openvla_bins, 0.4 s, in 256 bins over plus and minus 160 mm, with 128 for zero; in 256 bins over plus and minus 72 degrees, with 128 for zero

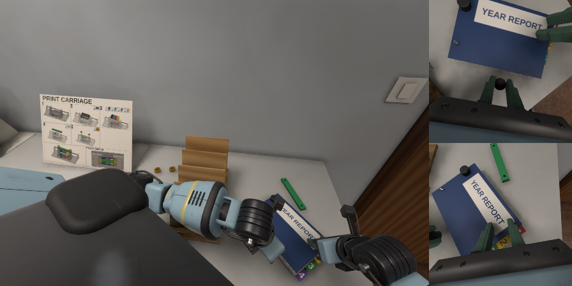R 297 284 565, -9 32 94, 99 -8 11, 30. L 144 288 555, 30 62 73, 53 53 -66, 24. Base. Head 40 38. Camera 620, 0 -78 -62

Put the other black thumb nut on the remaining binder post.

128 128 128 128 128 128 70 125 94 136 127 124 125 0 128 128 128 128 128
